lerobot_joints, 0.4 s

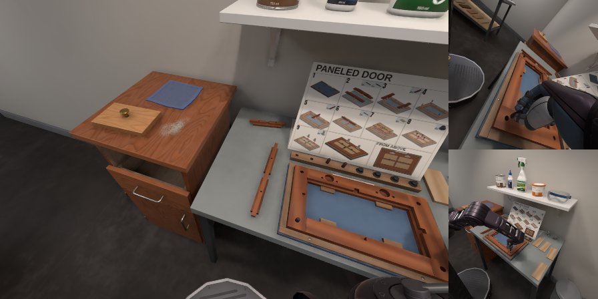R joints 36 129 -97 95 -4 59 50, 115 -511 85, 1 0 -100, 70 71 1, 2, tips 13 31 104, 20 46 105, 5 46 106, -9 35 50, -18 34 46. Torso joints 595. Base. Camera 126 -17 515, 66 -11 -74, -17 -98 0
{"j1.pos": 36.1, "j2.pos": 129.3, "j3.pos": -97.3, "j4.pos": 95.5, "j5.pos": -4.4, "j6.pos": 58.7, "j7.pos": 50.1, "grip.pos": 3, "thumb_x.pos": 12.6, "thumb_y.pos": 31.4, "thumb_z.pos": 104.1, "index_x.pos": 20.4, "index_y.pos": 46.2, "index_z.pos": 105.2, "middle_x.pos": 4.9, "middle_y.pos": 46.1, "middle_z.pos": 105.7, "ring_x.pos": -8.6, "ring_y.pos": 35.3, "ring_z.pos": 50.1, "little_x.pos": -18.3, "little_y.pos": 34.3, "little_z.pos": 45.6, "t1.pos": 594.8, "forward.pos": 0.0, "left.pos": 0.0, "turn_left.pos": 0.0}

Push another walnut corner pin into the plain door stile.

{"j1.pos": 38.6, "j2.pos": 129.3, "j3.pos": -98.9, "j4.pos": 96.2, "j5.pos": -5.6, "j6.pos": 57.4, "j7.pos": 49.8, "grip.pos": 0, "thumb_x.pos": 12.1, "thumb_y.pos": 36.8, "thumb_z.pos": 102.4, "index_x.pos": 19.6, "index_y.pos": 43.6, "index_z.pos": 104.2, "middle_x.pos": 4.9, "middle_y.pos": 42.8, "middle_z.pos": 104.3, "ring_x.pos": -8.9, "ring_y.pos": 34.7, "ring_z.pos": 50.7, "little_x.pos": -17.9, "little_y.pos": 34.2, "little_z.pos": 45.5, "t1.pos": 595.3, "forward.pos": -0.1, "left.pos": 0.1, "turn_left.pos": 0.0}
